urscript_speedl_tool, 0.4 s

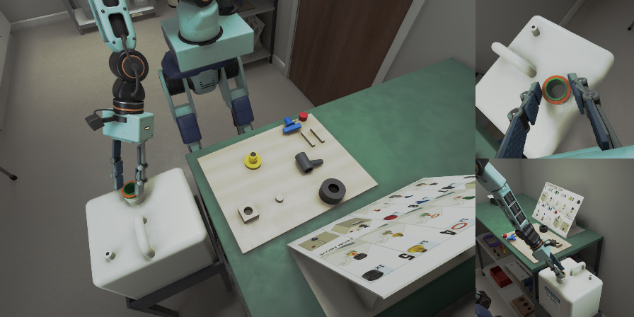R -292 537 313, -17 81 -57, -96 0 29, 47. Base. Camera 597, -3 81 58, 100 3 0

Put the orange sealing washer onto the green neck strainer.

speedl(in_tool([0.000, 0.000, 0.000, 0.00, 0.00, 0.00]), a=5)
rq_move(143)
set_base([0.000, 0.000, 0.000])
